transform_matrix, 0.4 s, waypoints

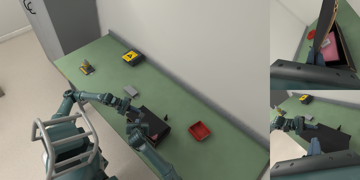R 395 -48 226, 54 54 -65, 71 -71 0, 0. L 481 32 128, 47 -83 -31, -55 0 -84, 8. Base. Camera 50 -397 1136, 42 45 -79, 73 -68 0
right matrix: 0.458 0.706 0.540 0.395 0.457 -0.708 0.538 -0.048 0.762 0.000 -0.647 0.226; gripper: 0.000
left matrix: -0.690 -0.547 0.473 0.481 -0.564 -0.002 -0.826 0.032 0.453 -0.837 -0.307 0.128; gripper: 0.008
base: 0.000 0.000 0.000

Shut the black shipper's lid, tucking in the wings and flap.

right matrix: 0.452 0.707 0.543 0.397 0.450 -0.707 0.546 0.009 0.770 -0.002 -0.638 0.202
left matrix: -0.685 -0.555 0.472 0.482 -0.566 -0.001 -0.824 0.033 0.458 -0.832 -0.314 0.126; gripper: 0.007
